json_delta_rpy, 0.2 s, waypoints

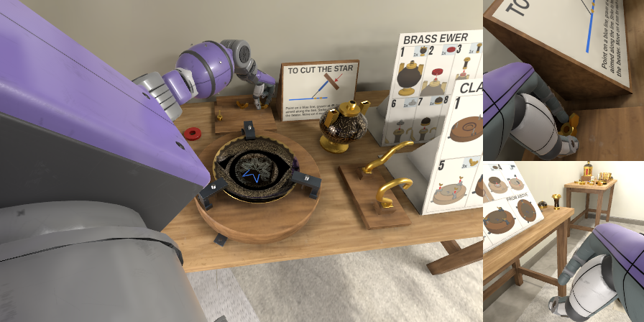R 440 -238 105, 34 50 -79, 93 -31 21, 8, tips 15 30 124, 16 63 126, 6 43 74, -10 40 66. L 558 555 27, 0 0 -100, -100 -4 0, 10, tips 15 -29 125, 15 -65 126, 6 -44 74, -10 -40 66. Base. Head 56 50. Camera 137 64 483, 36 53 -77, 83 -56 0

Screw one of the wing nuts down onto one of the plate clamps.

{"right": {"position": {"x": 0.1, "y": 0.1, "z": -0.2}, "thumb": {"thumb_x": 0.2, "thumb_y": 0.4, "thumb_z": -0.1}, "index": {"index_x": -0.1, "index_y": -0.2, "index_z": 0.0}, "middle": {"middle_x": -0.1, "middle_y": 0.0, "middle_z": -0.2}, "ring": {"ring_x": 0.0, "ring_y": 0.0, "ring_z": -0.7}}, "left": {"position": {"x": 0.2, "y": 0.1, "z": -0.9}, "grip": 0.01, "thumb": {"thumb_x": 0.0, "thumb_y": -6.0, "thumb_z": 0.0}, "index": {"index_x": 0.0, "index_y": 5.0, "index_z": 0.0}, "middle": {"middle_x": 0.1, "middle_y": -0.2, "middle_z": -0.4}, "ring": {"ring_x": 0.0, "ring_y": 0.2, "ring_z": -0.4}}, "base": {"forward": -0.1, "left": 0.0, "turn_left": 0.0}}
